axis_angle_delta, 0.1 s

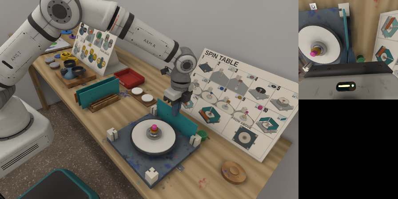R 467 -497 950, -1 0 -100, 98 -22 -1, 3. Base. Camera -61 -725 1443, 66 44 -61, 58 -81 4

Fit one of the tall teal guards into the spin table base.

position: 0.0 0.0 0.0; rotation: 1.00 0.09 -0.02 0.5; gripper: 2.0
base: 0.0 0.0 0.0
